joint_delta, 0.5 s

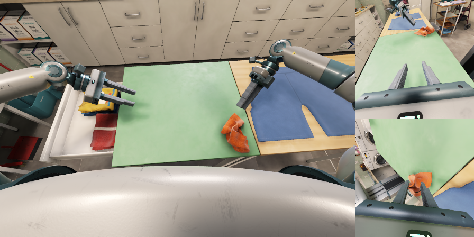R joints 62 55 -76 87 -60 98 -172, 464 -304 916, -59 46 -66, 16 -74 -66, 39. L joints 64 72 -85 119 -56 41 -67, 470 201 968, 3 -81 -58, -100 -4 0, 50. Torso joints 763. Base. Head 0 63. Camera 118 0 1467, 45 0 -89, 0 -100 0

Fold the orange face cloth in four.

R407475610493456544497500 L442473526496583451413500 B500500500
